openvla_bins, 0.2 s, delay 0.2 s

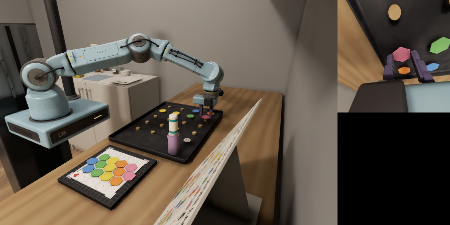R 188 13 908, 3 92 40, -88 -17 45, 34. Base. Camera 1184, -2 -92 -39

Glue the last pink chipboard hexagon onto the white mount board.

99 128 112 128 128 128 110 128 128 128
